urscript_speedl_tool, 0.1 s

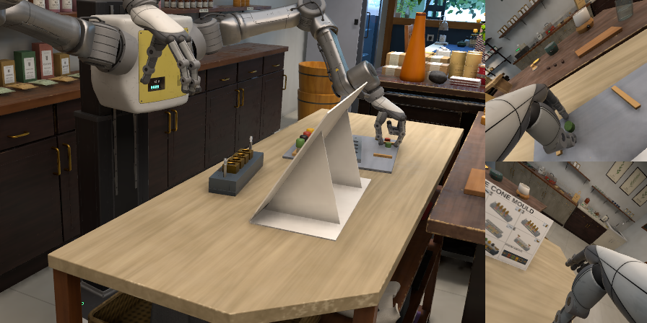R -134 192 1084, 0 100 0, 82 0 -58, 104, tips 9 -10 133, 25 112 135, 6 113 135, -11 113 131. L 496 471 1727, 0 100 0, -96 0 29, 17, tips 15 -27 134, 16 -74 135, 6 -47 79, -11 -43 71. Base. Camera 1337, 1 31 95, 100 -4 0

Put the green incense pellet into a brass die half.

speedl(in_tool([0.000, 0.000, 0.000, 0.00, 0.00, 0.00]), a=5) # right
rq_move(0) # right
set_thumb([0.000, 0.000, 0.000]) # right
set_index([0.000, 0.000, 0.000]) # right
set_middle([0.000, 0.000, 0.000]) # right
set_ring([0.000, 0.000, 0.000]) # right
speedl(in_tool([0.000, 0.000, 0.000, 0.00, 0.00, 0.00]), a=5) # left
rq_move(217) # left
set_thumb([0.010, -0.026, 0.000]) # left
set_index([0.001, 0.013, 0.000]) # left
set_middle([0.000, 0.000, 0.000]) # left
set_ring([0.000, 0.000, 0.000]) # left
set_base([0.000, 0.000, 0.00])
